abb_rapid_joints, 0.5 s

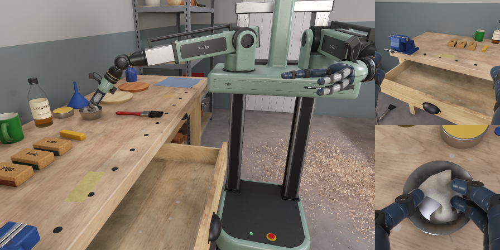R joints 69 82 98 0 -41 89, 296 -793 935, 24 -60 -76, -93 -37 0, 32, tips 0 -25 145, 12 24 147, -12 24 147. L joints 9 87 14 85 -74 -5, 577 12 1147, 41 -91 -11, -91 -40 -5, 126, tips 0 75 145, 12 -74 147, -12 -74 147. Torso joints 688. Camera 1222 -106 1292, -89 -24 -39, -25 97 -2
T_ROB_R: MoveAbsJ [68.5,81.6,97.7,0.3,-41.4,89.5], vmax, fine, tool0;
T_ROB_R: g_MoveTo 31.6;
T_ROB_R: Set_thumb [0.0,-25.1,145.4];
T_ROB_R: Set_index [11.5,23.5,146.8];
T_ROB_R: Set_middle [-11.5,23.7,146.8];
T_ROB_L: MoveAbsJ [8.5,86.7,14.2,84.6,-74.3,-4.6], vmax, fine, tool0;
T_ROB_L: g_MoveTo 126.1;
T_ROB_L: Set_thumb [0.0,75.2,145.4];
T_ROB_L: Set_index [11.5,-74.1,146.5];
T_ROB_L: Set_middle [-11.5,-74.1,146.5];
Set_torso [688.2];

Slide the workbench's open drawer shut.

T_ROB_R: MoveAbsJ [68.5,83.7,94.8,0.3,-43.5,89.5], vmax, fine, tool0;
T_ROB_R: Set_thumb [0.0,-24.7,145.6];
T_ROB_R: Set_index [11.5,23.6,146.8];
T_ROB_R: Set_middle [-11.5,23.9,147.0];
